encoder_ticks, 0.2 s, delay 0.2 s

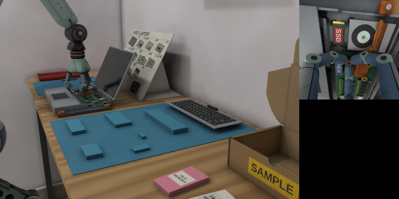R joints -9 13 124 -3 33 36, 358 59 21, -1 0 -100, 90 -43 0, 9, tips 0 -12 131, 10 6 131, -12 6 132. Torso joints 211. Base. Camera 99 -1183 345, 41 87 -28, 90 -43 -2
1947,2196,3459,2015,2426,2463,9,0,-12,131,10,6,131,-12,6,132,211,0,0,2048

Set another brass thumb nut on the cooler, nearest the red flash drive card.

1947,2193,3459,2015,2430,2463,16,0,-16,132,14,7,132,-15,9,132,210,0,0,2048
